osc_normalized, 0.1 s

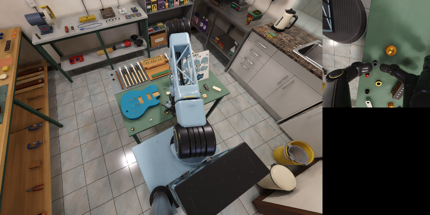R 444 -189 16, 3 0 -100, 99 11 3, 17, tips 0 -22 157, 30 125 157, 0 19 160, -30 123 158. Camera -2 172 1118, 43 -23 -87, -48 -88 0

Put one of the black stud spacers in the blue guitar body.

[-0.001, 0.000, -0.011, 0.000, 0.000, 0.000, 0.78, 0.000, 0.000, 0.000, 0.000, 0.000, 0.000, 0.000, 0.000, 0.000, 0.000, 0.000, 0.000]
